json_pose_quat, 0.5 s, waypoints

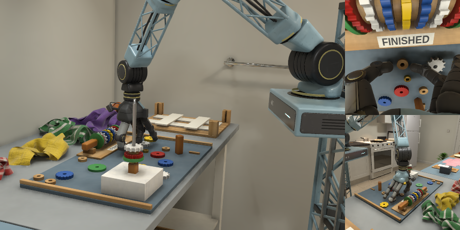R 657 -108 805, 0 0 -100, -43 -90 0, 39, tips 0 -34 158, 30 125 157, 0 28 160, -30 125 157. Camera 495 1294 1243, 1 -98 -22, -100 -2 4
{"arm": {"position": [0.657, -0.108, 0.805], "rotation": [0.002, 0.976, -0.219, -0.002], "gripper": 0.039, "thumb": [0.000, -0.034, 0.158], "index": [0.030, 0.125, 0.157], "middle": [0.000, 0.028, 0.160], "ring": [-0.030, 0.125, 0.157]}}

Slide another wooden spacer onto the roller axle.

{"arm": {"position": [0.657, -0.108, 0.800], "gripper": 0.023, "thumb": [0.000, -0.026, 0.158], "index": [0.030, 0.124, 0.157], "middle": [0.000, 0.019, 0.160], "ring": [-0.030, 0.126, 0.156]}}
